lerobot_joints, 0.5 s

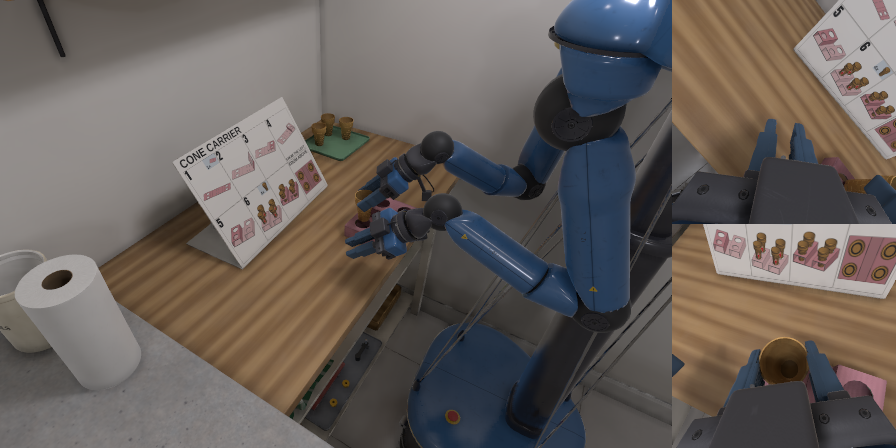R joints -46 3 120 -15 -80 17, 464 100 977, 65 31 -69, 43 -90 0, 50. L joints -2 -30 141 -18 -61 47, 409 261 960, 76 23 -60, 52 -78 35, 20. Torso joints 682. Base. Camera 102 868 1591, 39 -67 -64, -86 -50 0
{"right_j1.pos": -45.8, "right_j2.pos": 3.4, "right_j3.pos": 120.3, "right_j4.pos": -14.6, "right_j5.pos": -79.8, "right_j6.pos": 17.1, "right_grip.pos": 53, "left_j1.pos": -2.4, "left_j2.pos": -30.1, "left_j3.pos": 141.4, "left_j4.pos": -17.6, "left_j5.pos": -61.3, "left_j6.pos": 47.1, "left_grip.pos": 21, "t1.pos": 682.4, "forward.pos": 0.0, "left.pos": 0.0, "turn_left.pos": 0.0}

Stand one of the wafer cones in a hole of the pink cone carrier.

{"right_j1.pos": -46.3, "right_j2.pos": 3.1, "right_j3.pos": 119.6, "right_j4.pos": -14.8, "right_j5.pos": -78.9, "right_j6.pos": 17.7, "right_grip.pos": 51, "left_j1.pos": -2.4, "left_j2.pos": -30.1, "left_j3.pos": 141.4, "left_j4.pos": -17.6, "left_j5.pos": -61.3, "left_j6.pos": 47.1, "left_grip.pos": 21, "t1.pos": 682.4, "forward.pos": 0.1, "left.pos": -0.1, "turn_left.pos": 0.0}
